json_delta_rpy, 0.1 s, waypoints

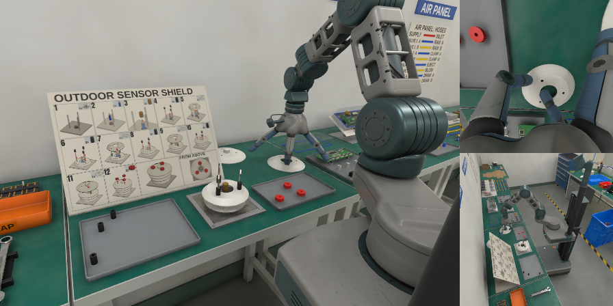R 573 -99 44, 0 0 -100, 84 -54 0, 26, tips 0 -23 158, 124 0 138, 0 22 158, -124 0 138. Base. Camera -136 396 411, 85 -34 -40, -35 -94 5

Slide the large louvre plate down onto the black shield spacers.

{"arm": {"position": {"x": 0.0, "y": 0.0, "z": -4.1}, "grip": 0.20, "thumb": {"thumb_x": 0.0, "thumb_y": -5.0, "thumb_z": 0.0}, "index": {"index_x": -0.9, "index_y": 0.0, "index_z": 1.1}, "middle": {"middle_x": 0.0, "middle_y": 6.0, "middle_z": 0.0}, "ring": {"ring_x": 0.9, "ring_y": 0.0, "ring_z": 1.1}}, "base": {"forward": 0.1, "left": 0.0, "turn_left": -0.1}}
